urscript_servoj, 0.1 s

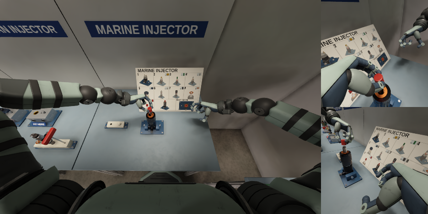R joints 112 73 53 114 24 -26 -54, 425 -183 179, -34 60 -73, 87 49 0, 35, tips 13 7 93, 13 71 93, 5 37 62, -8 34 55. L joints 130 41 29 118 -6 -12 -28, 445 58 214, -33 -58 -74, -87 50 0, 14, tips 14 -25 104, 21 -51 105, 5 -53 105, -9 -36 47. Torso joints 773. Base. Head 0 54. Camera 127 -1 676, 58 0 -82, 0 -100 0
servoj([1.9578, 1.2806, 0.9326, 1.9935, 0.4174, -0.4558, -0.9374]) # right
rq_move(146) # right
set_thumb([0.013, 0.007, 0.093]) # right
set_index([0.013, 0.071, 0.093]) # right
set_middle([0.005, 0.037, 0.062]) # right
set_ring([-0.008, 0.034, 0.055]) # right
servoj([2.2649, 0.7111, 0.5091, 2.0569, -0.1015, -0.2056, -0.4829]) # left
rq_move(210) # left
set_thumb([0.014, -0.025, 0.104]) # left
set_index([0.021, -0.051, 0.105]) # left
set_middle([0.005, -0.053, 0.105]) # left
set_ring([-0.009, -0.036, 0.047]) # left
set_torso([0.773])
set_base([0.000, 0.000, 0.0000])
set_head([0.0016, 0.9504])

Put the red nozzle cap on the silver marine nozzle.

rq_move(145) # right
set_thumb([0.012, 0.007, 0.093]) # right
set_index([0.013, 0.072, 0.093]) # right
set_ring([-0.008, 0.034, 0.056]) # right
servoj([2.2885, 0.6930, 0.5012, 2.0804, -0.0815, -0.1658, -0.5064]) # left
rq_move(255) # left
set_thumb([0.015, -0.042, 0.098]) # left
set_index([0.019, -0.043, 0.102]) # left
set_middle([0.005, -0.043, 0.101]) # left
